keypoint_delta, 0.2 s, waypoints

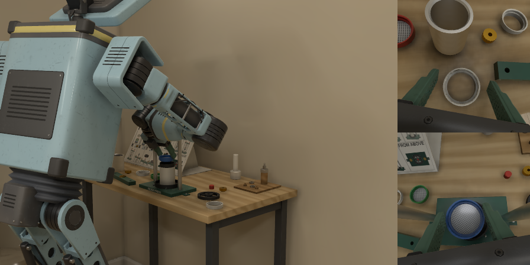R -125 429 2056, 36 79 50, 81 0 -59, 58. L -425 540 2311, 57 79 23, 38 0 -93, 78. Base. Camera 570, 0 16 99, 100 0 0

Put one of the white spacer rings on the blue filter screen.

R502510503508500495493501506 L500506499481500548519500455 B500500500
